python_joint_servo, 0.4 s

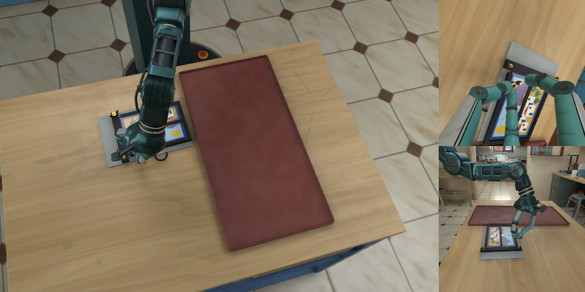R joints 39 37 57 -10 -65 160, 442 -392 57, -36 -20 -91, -86 44 24, 17, tips 0 -8 153, 29 17 152, -8 5 153. Torso joints 689. Base. Camera 907 -517 1028, -32 29 -90, 58 81 5
arm.servo_j([0.688, 0.642, 1.002, -0.173, -1.126, 2.796])
arm.gripper.move(0.017)
arm.move_thumb(0.000, -0.008, 0.153)
arm.move_index(0.029, 0.017, 0.152)
arm.move_middle(-0.008, 0.005, 0.153)
torso.move(0.689)
base.move(0.000, 0.000, 0.000)

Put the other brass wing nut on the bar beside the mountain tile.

arm.servo_j([0.703, 0.694, 0.871, -0.182, -1.032, 2.811])
arm.gripper.move(0.003)
arm.move_thumb(0.000, -0.004, 0.151)
arm.move_middle(-0.002, 0.001, 0.150)
